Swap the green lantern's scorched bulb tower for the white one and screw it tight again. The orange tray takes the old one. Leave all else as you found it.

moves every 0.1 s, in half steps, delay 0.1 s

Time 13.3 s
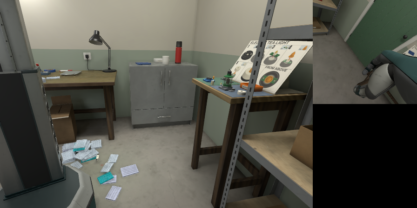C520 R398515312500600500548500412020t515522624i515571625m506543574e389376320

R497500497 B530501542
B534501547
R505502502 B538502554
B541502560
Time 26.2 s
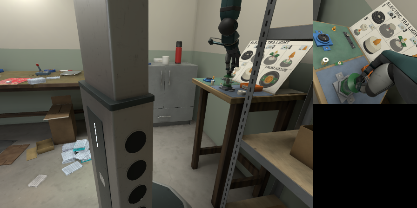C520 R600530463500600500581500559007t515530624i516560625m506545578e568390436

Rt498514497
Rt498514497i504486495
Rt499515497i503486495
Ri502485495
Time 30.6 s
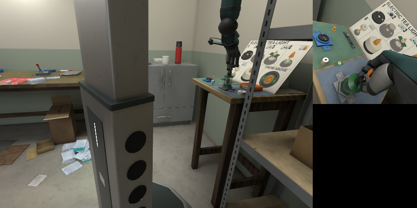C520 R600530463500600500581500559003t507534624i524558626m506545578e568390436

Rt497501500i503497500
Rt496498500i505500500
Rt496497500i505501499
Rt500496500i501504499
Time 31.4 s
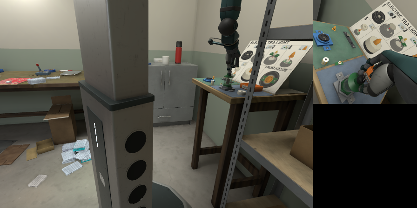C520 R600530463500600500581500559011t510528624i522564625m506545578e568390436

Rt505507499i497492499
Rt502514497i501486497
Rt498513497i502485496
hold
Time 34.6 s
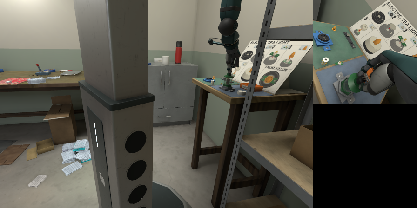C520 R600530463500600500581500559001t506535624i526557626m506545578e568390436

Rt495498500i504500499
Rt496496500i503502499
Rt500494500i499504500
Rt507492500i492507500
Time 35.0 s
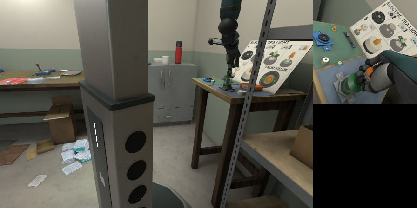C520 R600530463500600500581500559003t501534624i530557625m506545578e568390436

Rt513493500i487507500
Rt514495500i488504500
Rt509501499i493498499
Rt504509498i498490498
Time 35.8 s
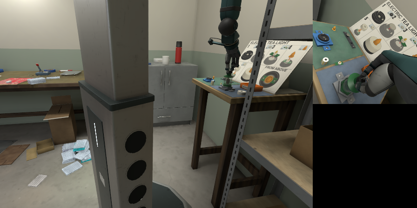C520 R600530464500600500581500559007t515531624i516560626m506545578e568390436

Rt498513497i504487496
Rt498514497
Rt498514497i504486495
Rt499515497i503485495
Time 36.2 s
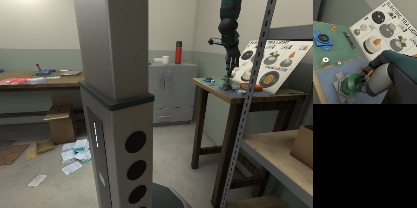C520 R600530463500600500581500559005t510532624i520560626m506545578e568390436

Rt500515497
Ri500485496
Rt497502500i502497500
Rt496499500i504500499
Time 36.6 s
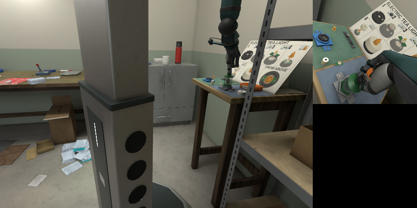C520 R600530463500600500581500559000t505536624i527556626m506545578e568390436

Rt495497500i503502499
Rt498496500i501503499
Rt504493500i495506500
Rt511492500i489507500
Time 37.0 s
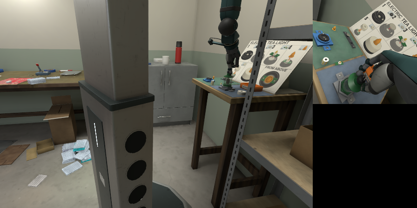C520 R600530463500600500581500559004t501533624i529558625m506545578e568390436

Rt515494500i487505500
Rt511498500i491500500
Rt506506499i496493499
Rt502513498i500487498
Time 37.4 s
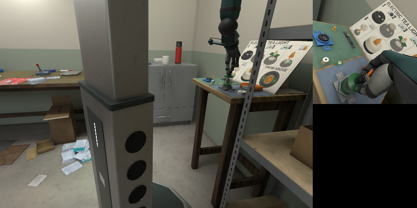C520 R600530463500600500581500559011t516528624i516562625m506545578e568390436

Rt501514497i502486497
Rt498512497i502487496
Rt497512497i503487496
hold
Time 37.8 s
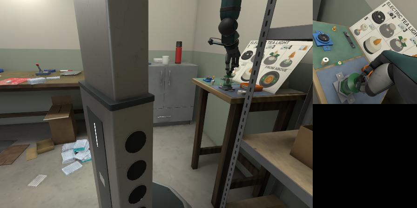C520 R600530463500600500581500559007t515531624i516560625m506545578e568390436

Rt497513497i504487496
Rt498514497
Rt498515497i503486495
Ri502485495
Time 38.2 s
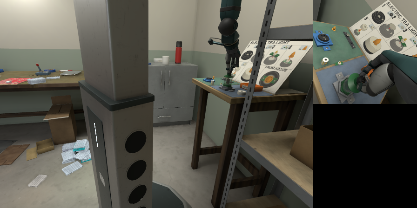C520 R600530463500600500581500559005t510532624i520559626m506545578e568390436

Rt501515497
hold
Rt496500500i503498500
Rt495497500i505501500
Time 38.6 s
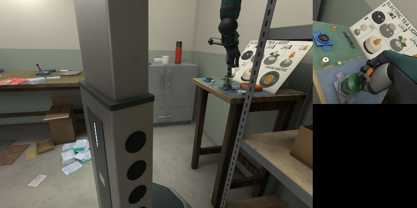C520 R600530463500600500581500559000t505536624i525557625m506545578e568390436

Rt497496500i504502500
Rt502494500i499505499
Rt509493500i492507500
Rt514493500i487506500
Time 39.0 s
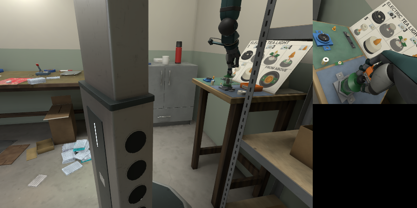C520 R600530463500600500581500559006t503531624i528560625m506545578e568390436

Rt512497500i488503500
Rt507503499i493496499
Rt503510498i499489498
Rt501514497i502485497
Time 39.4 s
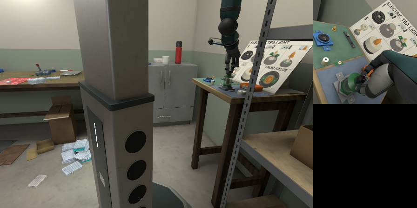C520 R600530463500600500581500559010t516529623i515562625m506545578e568390436

Rt498512498i502487497
hold
Rt497512497i503487496
Rt498513497i504487496
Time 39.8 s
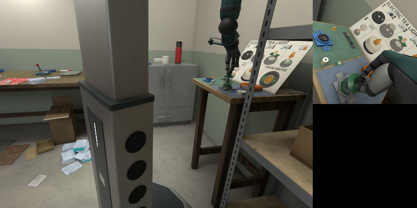C520 R600530463500600500581500559007t514531624i516560626m506545578e568390436

Rt498514497i505486496
Rt499514497
Rt499515497i502485495
Ri500485495
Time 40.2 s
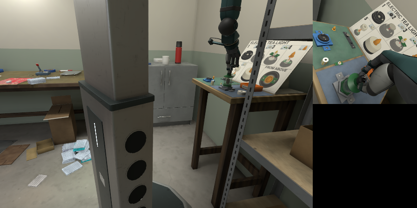C520 R600530463500600500581500559004t509533624i522559626m506545578e568390436

hold
Rt497501500i502498499
Rt496498500i504500499
Rt496497501i505501500
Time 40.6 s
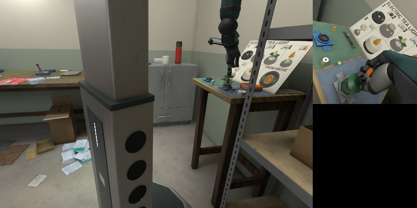C520 R600530464500600500581500559001t504535624i527556626m506545578e568390436

Rt500496500i501504500
Rt506493500i494507500
Rt513493500i488507500
Rt514494500i487505500
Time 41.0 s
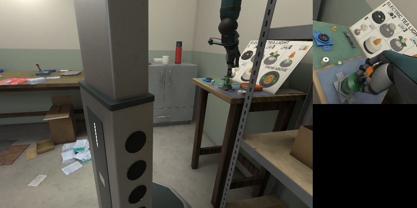C520 R600530463500600500581500559008t505530624i526561625m506545578e568390436

Rt509500500i491499500
Rt504508498i497492498
Rt501514497i501486497
Rt498513497i502486496
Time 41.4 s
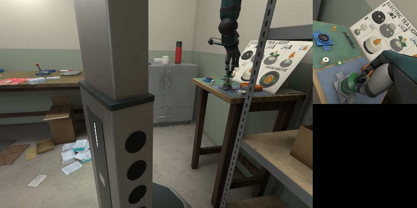C520 R600530463500600500581500559008t516530624i516561625m506545578e568390436

hold
Rt498512497i503487496
Rt498512497i504487496
Rt498513497
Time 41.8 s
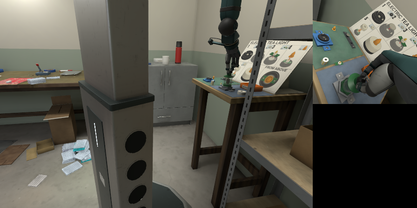C520 R600530463500600500581500559007t514531624i516560625m506545578e568390436

Rt498514497i504486496
Rt499515497
Ri502486496
Rt502515498i500486496
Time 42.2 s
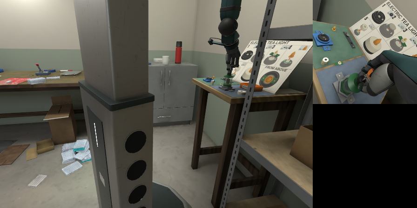C520 R600530463500600500581500559003t507534624i523558626m506545578e568390436

Rt497502500i503497499
Rt496499500i503499499
Rt495497500i504501499
Rt498496500i502502500
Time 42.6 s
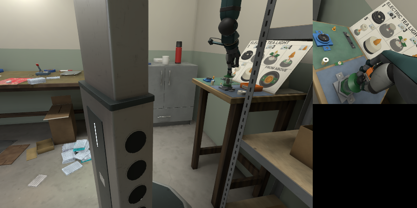C520 R600530463500600500581500559001t503535624i528557625m506545578e568390436

Rt503494500i497506500
Rt510493500i490507500
Rt514494500i486506500
Rt512497500i490502500
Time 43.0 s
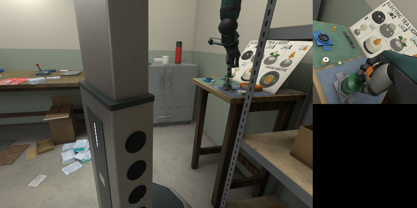C520 R600530463500600500581500559010t508529624i523563625m506545578e568390436

Rt507504499i495495499
Rt503511498i500488498
Rt501515497i502485497
Rt498512498i502487497
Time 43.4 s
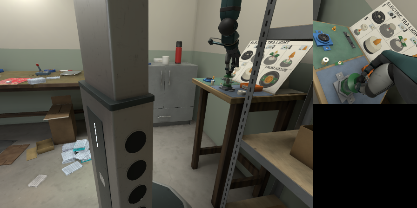C520 R600530463500600500581500559008t517530624i516561625m506545578e568390436

Rt497512497i502487496
Rt497512497i503487496
Rt497513496
Ri504486495
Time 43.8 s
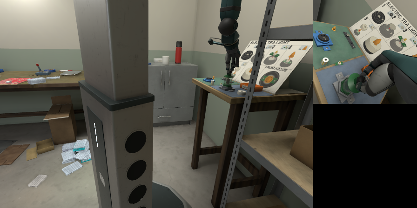C520 R600530463500600500581500559006t513531624i518560626m506545578e568390436

Rt498514497i503486495
Rt499515497i502485495
Rt501515498i501486496
Ri499486496
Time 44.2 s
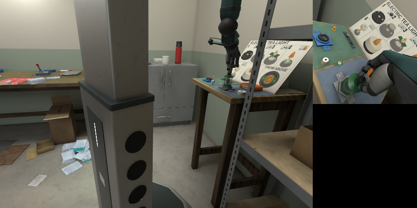C520 R600530463500600500581500559001t506535624i525557626m506545578e568390436

Rt504508499i499490497
Rt500502500i501496499
Rt496497500i504501499
Rt496496500i503503499
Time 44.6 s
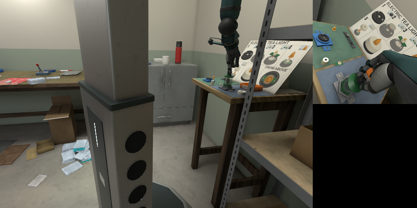C520 R600530463500600500581500559000t504535624i529556626m506545578e568390436

Rt500494500i498506500
Rt507492500i492507500
Rt512493500i488506500
Rt499500500i501500500
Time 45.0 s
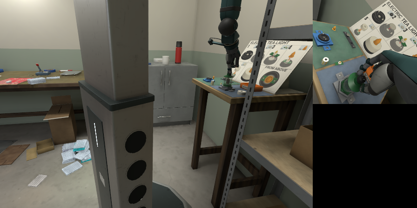C520 R600530463500600500581500559009t506529624i525562625m506545578e568390436

Rt500501500i499501500m500499499
Rt505500500i494503500m500499497
hold
Rt507497500i494504500
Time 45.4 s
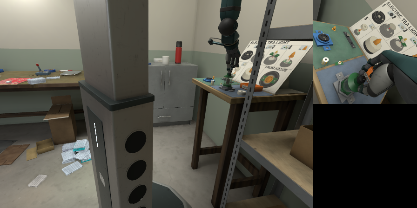C520 R600530463500600500581500559011t511528624i519565625m506544576e568390436

R498498501t502498500i498502500
Rt500505500i499496500
Rt500505500
Rt500505500i500495500
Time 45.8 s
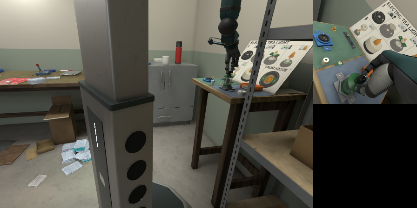C520 R599530464500600500581500559011t515528624i515566625m507544575e568390436

Rt500504500i500495500
Rt500501500i500499500
Rt501503499i501496499m500500499
R500500500t501507498i502492497m500500497
Rt501510497i502489497
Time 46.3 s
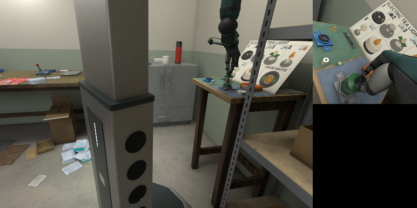C520 R600530464500600500581500559007t515531624i516562625m507544574e568390436

Rm500500497
Rt500510497m500500497
Ri501490497m500500497
Rm500500497
hold
Rt501508498i502492498m500500501
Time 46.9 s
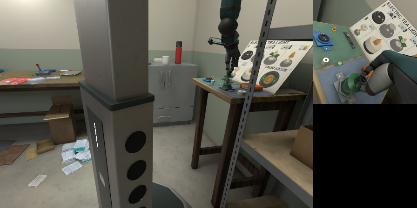C520 R600530464500600500581500559006t515532624i515562625m507544568e568390436

Rt500498500i500502500m500500503
Rt500495500i500505500m500500504
Rm500500504
Rt501497500i499503500
Rm500501503
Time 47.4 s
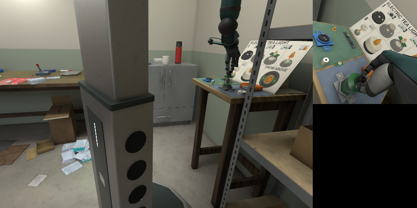C520 R600530464500600500581500559012t515528624i516566625m507544573e568390436

hold
Rt501504499i500496499
Rt501510498i501490498m500500501
Rt501515497i502485497
Rt497513497i502486497m500500501
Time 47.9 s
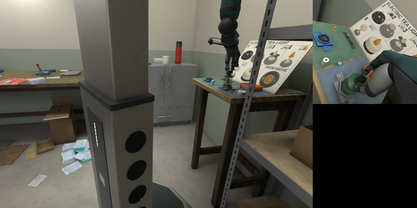C520 R600530464500600500581500559007t517532623i515563625m507545575e568390436

hold
Rt497512497i503487496
Rt498512497i504487496
Rt498513497i505487496m499500501
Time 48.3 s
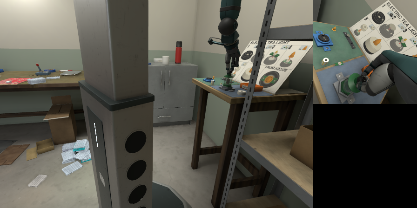C520 R600529464500600500581500559006t514533624i516562625m507545576e568390436

Rt498514497i504486496
Rt499515497i503486496
Rt500515497i501486496
Ri500486496
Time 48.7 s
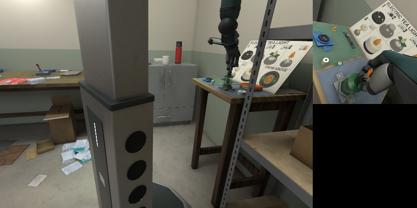C520 R600529464500600500581500559001t507536624i524559626m506545577e568390436

Rt497502500i503497500
Rt496499500i504500500
Rt495498500i504502499
Rt499496500i501504499
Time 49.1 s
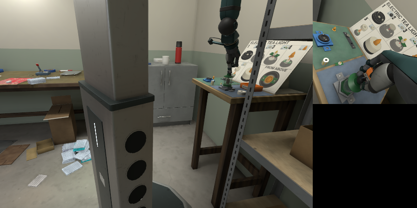C520 R600529464500600500581500559000t503536624i528558626m506545577e568390436

Rt505493500i495506500
Rt512493500i489507500
Rt514494500i487505500
Rt510499500i491501500
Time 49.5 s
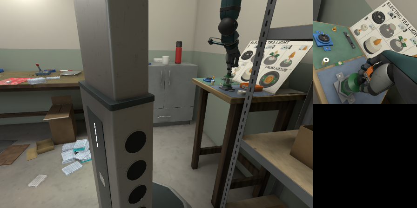C520 R600530464500600500581500559011t512529624i520566625m506545577e568390436

Rt505506499i496494499
Rt502513498i500487498
Rt501514497i502485497
Rt498512497
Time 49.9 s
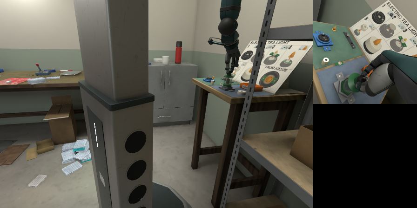C520 R600530464500600500581500559006t516533624i515562626m506545577e568390436

Rt497512496
Ri503487496
Rt497513496i504487495
Rt498514497i504486496
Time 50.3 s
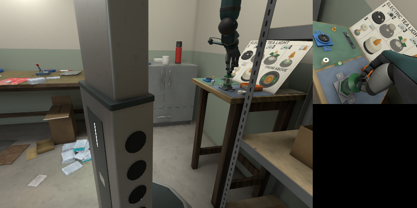C520 R600529464500600500581500559005t513533624i518561626m506545577e568390436

Rt498515497i503486496
Ri502486496
Rt501515497
Ri500486495
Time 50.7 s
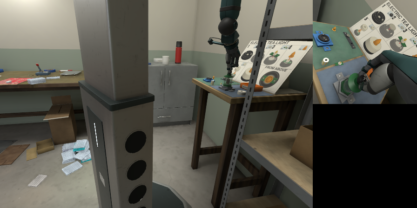C520 R599529464500600500581500559001t506536624i524559626m506545577e568390436

Rt496501500i503499500
Rt495498500i505501500
Rt497496500i503503500
Rt502494500i498505500
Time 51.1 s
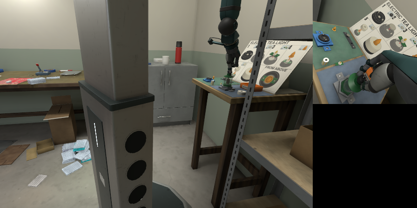C520 R600529464500600500581500559001t502536624i529558626m506545577e568390436

Rt509492500i491507500
Rt514493500i487506500
Rt512497500i489503500
Rt507503499i494496499
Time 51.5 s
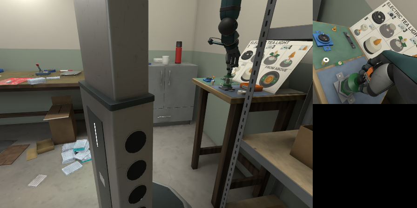C520 R600530464500600500581500559012t512528624i519566626m506545577e568390436

Rt503511498i499489498
Rt501515497i501485497
Rt498512498i502487497
Rt498512497
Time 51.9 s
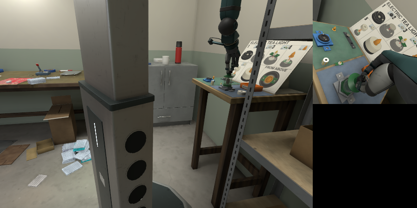C520 R600530464500600500581500559006t516533624i515562626m506545577e568390436

Rt497512497i503487496
Rt498513496i504487495
R500500500t498514496i505486495
Rt498514497i504486496
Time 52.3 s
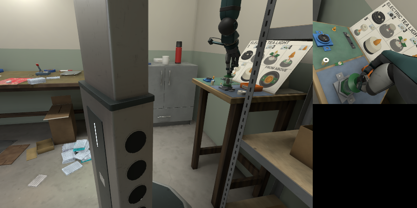C520 R600529464500600500581500559005t511533624i519561625m506545577e568390436

Rt499515497
Rt501515497i501486496
Ri500486496
Rt497502500i503497500
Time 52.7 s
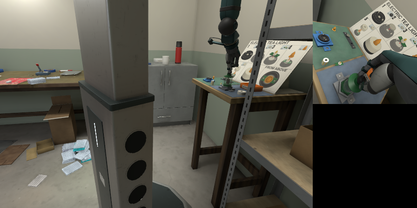C520 R600529464500600500581500559000t505537624i525558626m506545577e568390436

Rt495499500i504500499
Rt496498500i504502499
Rt500496500i501504499
Rt506493500i494507500
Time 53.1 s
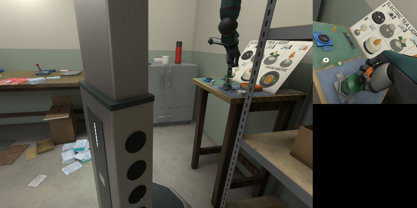C520 R600529464500600500581500559001t501536624i529559625m506545577e568390436

Rt512492500i488507500
Rt514494500i487505500
Rt510500500i492499500
Rt505508499i497492499
